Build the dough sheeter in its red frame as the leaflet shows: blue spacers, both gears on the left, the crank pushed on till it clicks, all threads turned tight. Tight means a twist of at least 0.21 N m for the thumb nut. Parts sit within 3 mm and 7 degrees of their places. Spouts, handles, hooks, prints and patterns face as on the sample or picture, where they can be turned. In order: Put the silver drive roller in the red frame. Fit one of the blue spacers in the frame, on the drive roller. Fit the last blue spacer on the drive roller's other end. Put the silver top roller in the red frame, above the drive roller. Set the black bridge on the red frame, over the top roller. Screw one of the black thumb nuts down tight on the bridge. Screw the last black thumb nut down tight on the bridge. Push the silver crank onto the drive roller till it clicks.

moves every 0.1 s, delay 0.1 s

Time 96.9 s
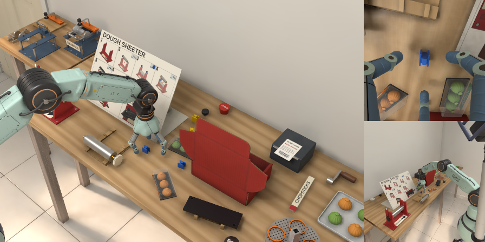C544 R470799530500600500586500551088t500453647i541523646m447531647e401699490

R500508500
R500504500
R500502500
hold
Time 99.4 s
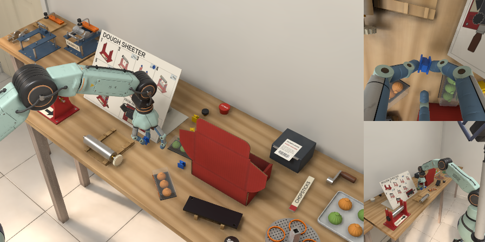C544 R469788530500600500586500551047t500483646i513509646m447531647e400695489

R493448507
R492448507
R492450507
R493452507
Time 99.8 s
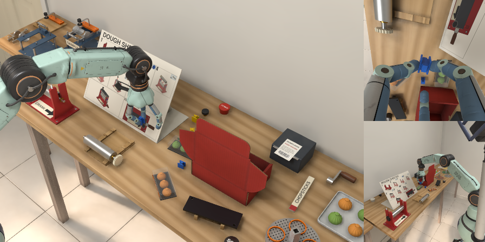C544 R466765533501600500586500551047t500483646i513509646m447531647e394686488

R495466505
R497478503
R499491501
hold
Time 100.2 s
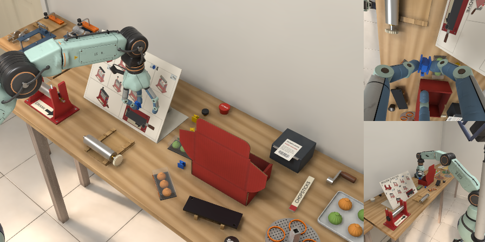C544 R464752535500600500586500551047t500483646i513509646m447531647e392683487

hold
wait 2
B500499502
B502498510
B505495520
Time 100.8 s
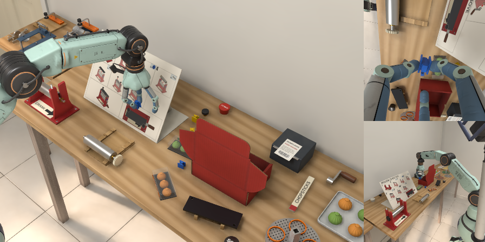C544 R464752536500600500586500551047t500483646i513509646m447531647e392683488

B507492531
B509490541
B511488549
B512487557
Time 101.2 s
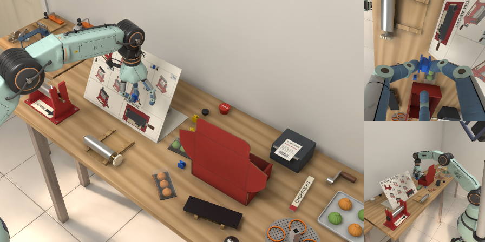C544 R460752547500600500581500559047t500483646i513509646m447531647e392683492

B514485565
B516484570
B517482575
B518482578
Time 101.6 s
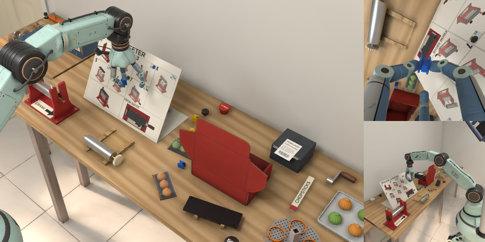C544 R448752569500600500568500573047t500483646i513509646m447531647e391683503

B518482579
B518482580
B517482577
B517482575
